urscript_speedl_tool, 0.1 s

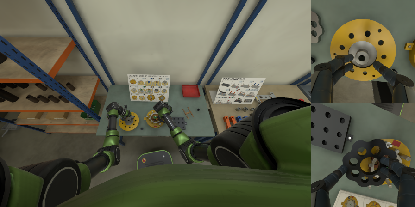R 93 899 383, -1 100 -1, -91 -2 -41, 71, tips 0 -43 145, 12 45 146, -12 45 146. L -256 916 356, -4 100 0, 100 4 0, 43, tips 0 30 145, 12 -29 147, -12 -29 147. Base. Head -11 60. Camera 1827, 0 87 50, 100 0 0

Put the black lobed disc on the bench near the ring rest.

speedl(in_tool([0.122, -0.168, 0.003, 0.00, 0.02, -0.03]), a=5) # right
rq_move(140) # right
set_thumb([0.000, 0.000, 0.000]) # right
set_index([0.000, 0.000, 0.000]) # right
set_middle([0.000, 0.000, 0.000]) # right
speedl(in_tool([0.000, 0.000, 0.000, 0.00, 0.00, 0.00]), a=5) # left
rq_move(169) # left
set_thumb([0.000, 0.000, 0.000]) # left
set_index([0.000, 0.000, 0.000]) # left
set_middle([0.000, 0.000, 0.000]) # left
set_base([0.000, 0.000, 0.00])
set_head([0.00, 0.00])
